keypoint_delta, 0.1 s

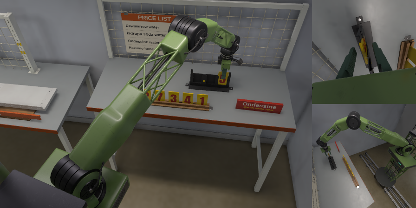R 348 1135 1268, 0 100 0, -17 0 -99, 44. Base. Camera 1239, -3 73 68, 100 5 0

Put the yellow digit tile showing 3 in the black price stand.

R497480498507500541493500462 B500500500
